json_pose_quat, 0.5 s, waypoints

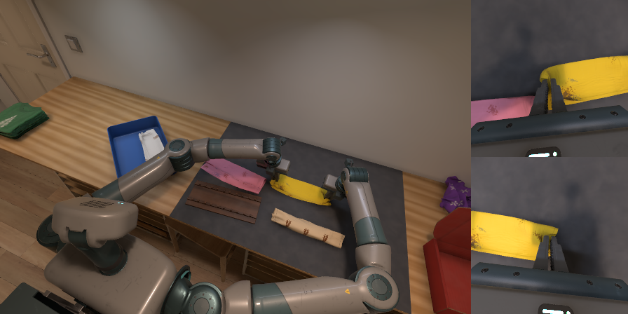R 677 -503 921, 30 10 -95, 1 -99 -10, 6. L 681 -264 917, 29 -12 -95, -5 -99 11, 8. Base. Camera -41 -351 1820, 63 25 -74, 40 -92 3
{"right": {"position": [0.677, -0.503, 0.921], "rotation": [0.050, -0.987, 0.002, -0.153], "gripper": 0.006}, "left": {"position": [0.681, -0.264, 0.917], "rotation": [0.058, 0.987, -0.014, 0.148], "gripper": 0.008}, "base": [0.000, 0.000, 0.000]}

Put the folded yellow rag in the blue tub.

{"right": {"position": [0.677, -0.499, 0.916], "rotation": [0.051, -0.987, 0.004, -0.151], "gripper": 0.000}, "left": {"position": [0.682, -0.266, 0.916], "rotation": [0.063, 0.987, -0.018, 0.146], "gripper": 0.005}, "base": [0.000, 0.000, 0.001]}
